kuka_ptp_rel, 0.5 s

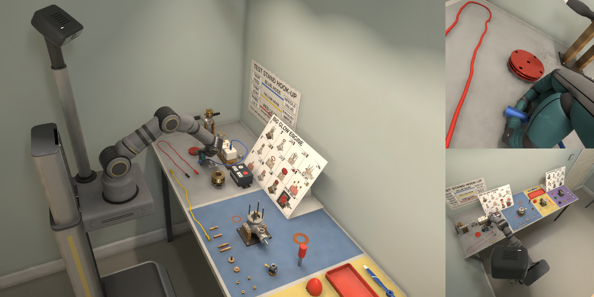R joints -8 54 2 83 -129 -53 84, 487 193 0, -27 8 -96, 27 96 0, 2, tips 14 26 90, 16 45 92, 5 37 58. Torso joints 575. Base. Camera -25 -1198 1108, 34 75 -57, 92 -40 2

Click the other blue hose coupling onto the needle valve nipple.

PTP_REL {A1 0.75, A2 -2.99, A3 1.02, A4 1.07, A5 -2.03, A6 -0.98, A7 2.16}
GRIP(0.4)
SET_thumb({thumb_x 3.2, thumb_y 16.3, thumb_z -10.7})
SET_index({index_x 4.2, index_y -14.4, index_z -14.3})
SET_middle({middle_x 0.1, middle_y 0.1, middle_z -2.5})
SET_torso({t1 -1.1})
